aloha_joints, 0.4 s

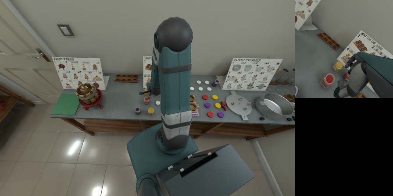R joints 13 27 144 -28 11, 448 -66 169, 2 12 -99, 93 -37 -2, 28, tips 16 17 107, 16 77 108, 6 44 74. Torso joints 753. Base. Head -25 58. Camera 3 145 891, 48 -22 -85, -42 -91 0
[0.224, 0.477, 2.515, -0.484, 0.200, 0.30, 0.016, 0.017, 0.107, 0.016, 0.077, 0.108, 0.006, 0.044, 0.074, 0.753, 0.000, 0.000, 0.000, -0.429, 1.013]

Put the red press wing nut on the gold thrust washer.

[0.538, 0.577, 2.547, -0.629, 0.045, 0.29, 0.016, 0.016, 0.107, 0.016, 0.076, 0.108, 0.006, 0.044, 0.074, 0.753, 0.000, 0.000, 0.000, -0.430, 1.013]
